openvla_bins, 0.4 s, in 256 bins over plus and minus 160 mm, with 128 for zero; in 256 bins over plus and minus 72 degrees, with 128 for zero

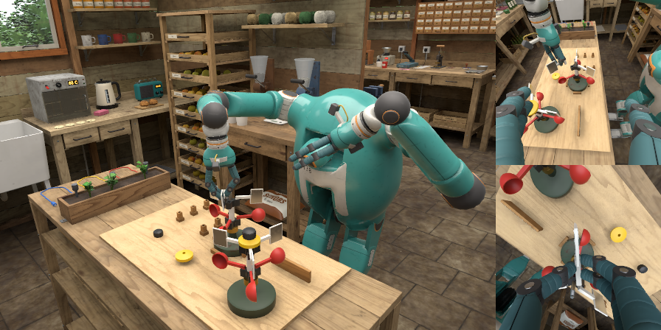R -72 80 1100, 7 91 41, -100 7 2, 3, tips 0 -11 145, 12 9 147, -12 9 146. L 168 -21 956, -59 42 69, 70 -18 70, 126, tips 0 75 145, 12 -74 147, -12 -74 147. Base. Camera 715, -3 -93 -36

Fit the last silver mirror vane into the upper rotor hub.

126 144 131 130 148 138 0 128 128 128 128 128 128 128 128 128 128 128 128 128 128 128 255 128 128 128 128 128 128 128 128 128 128 128 128
